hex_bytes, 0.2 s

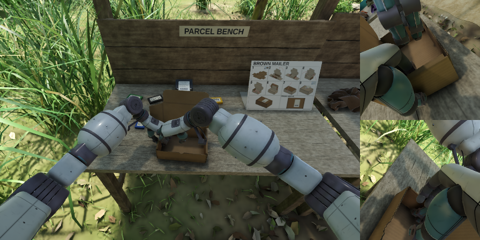R -31 636 490, 0 97 25, -100 -2 8, 50, tips 21 23 153, 30 93 154, 6 93 154. L -105 734 553, 1 100 0, -100 1 9, 5, tips 22 -49 150, 29 -74 154, 6 -75 154. Base. Head 0 46. Camera 765, 0 72 70, 100 0 0

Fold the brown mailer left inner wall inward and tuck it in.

88CA007F278872D806932800800800800800800800800800800800800800800800FF7800800800800800800800800800800800800800800
